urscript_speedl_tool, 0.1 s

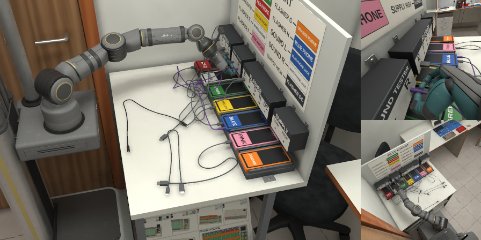R 204 837 1284, 71 64 30, 15 28 -95, 4, tips 15 27 90, 15 50 92, 5 38 53. Base. Camera 1760, -1 65 76, 100 1 0

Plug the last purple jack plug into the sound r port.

speedl(in_tool([-0.007, 0.003, -0.011, 0.00, 0.00, 0.00]), a=5)
rq_move(225)
set_thumb([0.000, 0.000, 0.000])
set_index([0.000, 0.000, 0.000])
set_middle([0.000, -0.010, 0.020])
set_base([0.000, 0.000, 0.00])
